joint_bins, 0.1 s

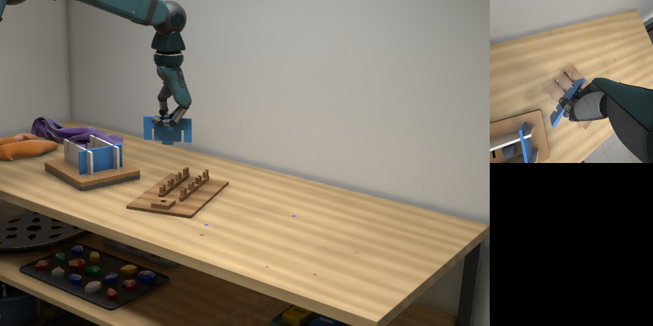R joints 21 39 72 69 51, 611 -175 159, -19 57 -80, 24 -76 -60, 0, tips 40 59 114, 20 43 118, 5 45 116. Torso joints 612. Base. Camera -719 -1240 602, 81 50 -30, 54 -84 3

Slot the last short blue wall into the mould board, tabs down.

121 124 135 127 117 0 128 128 128 128 128 128 128 128 128 128 128 128 128
